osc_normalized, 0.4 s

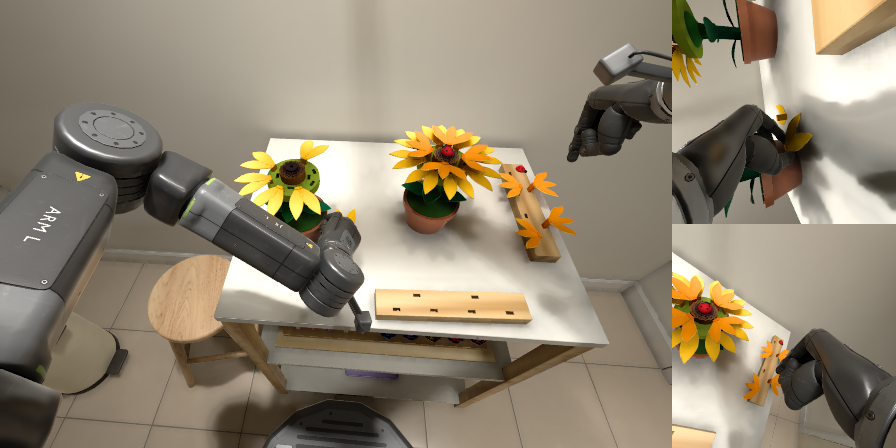R 490 -321 1048, 0 0 -100, 100 -7 0, 0, tips 21 44 80, 17 48 125, 6 43 74, -10 40 66, -22 39 60. L 458 64 823, 47 56 -68, -77 64 0, 3, tips 15 -34 124, 16 -58 125, 6 -44 73, -10 -40 64, -22 -39 58. Base. Head 5 49. Camera 95 4 1358, 61 5 -79, 8 -100 -1

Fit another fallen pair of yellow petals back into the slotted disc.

[0.000, 0.000, 0.000, 0.000, 0.000, 0.000, 1.00, 0.000, 0.000, 0.000, 0.000, 0.000, 0.000, 0.000, 0.000, 0.000, 0.000, 0.000, 0.000, 0.000, 0.000, 0.000, -0.024, -0.031, 0.039, 0.000, 0.000, 0.000, 1.00, 0.000, 0.000, 0.000, 0.000, 0.000, 0.000, 0.002, -0.001, -0.006, 0.000, 0.000, 0.000, 0.000, 0.000, 0.000, 0.000, 0.000, 0.000, 0.000, 0.000]
